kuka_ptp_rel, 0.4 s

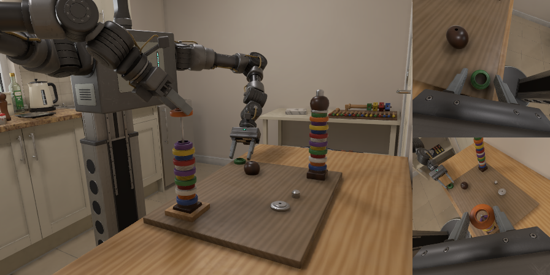R joints 107 60 -101 126 -41 10 -87, 486 -190 291, 24 67 -70, 94 -34 0, 54. L joints 78 65 -122 122 -14 -1 -127, 386 228 46, 16 -70 -70, -98 -22 0, 60. Torso joints 731. Camera 989 -715 379, -61 76 -22, 78 62 -5

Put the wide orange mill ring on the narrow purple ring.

R: PTP_REL {A1 -5.54, A2 -0.51, A3 -4.35, A4 -0.80, A5 5.39, A6 -4.83, A7 -5.65}
R: GRIP(44.0)
L: PTP_REL {A1 -0.72, A2 -0.06, A3 -0.07, A4 -0.40, A5 0.58, A6 0.00, A7 -0.53}
L: GRIP(19.7)
SET_torso({t1 -2.0})
